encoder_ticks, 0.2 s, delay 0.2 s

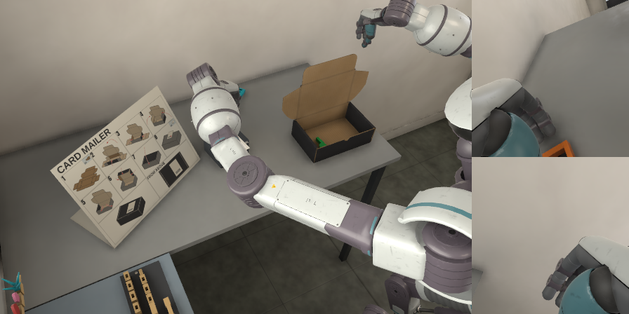R joints 76 74 -28 115 42 -92 64, 708 -550 212, 13 -11 -98, 76 -63 17, 24, tips 22 36 153, 30 80 154, 5 81 154. L joints 106 11 -64 46 92 -71 -52, 944 -43 29, -1 0 -100, -20 98 0, 50, tips 21 -23 153, 29 -93 155, 6 -93 155. Torso joints 361. Base. Camera 126 790 1081, 45 -48 -75, -73 -68 0
2915,2889,1733,3351,2524,997,2773,24,22,36,153,30,80,154,5,81,154,3259,2173,1320,2575,3090,1240,1461,50,21,-23,153,29,-93,155,6,-93,155,361,0,0,2048

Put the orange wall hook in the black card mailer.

2916,2888,1733,3350,2524,997,2772,24,21,35,153,30,80,154,5,81,154,3252,2171,1321,2572,3086,1245,1457,41,21,-28,153,29,-86,155,6,-88,155,361,0,0,2048
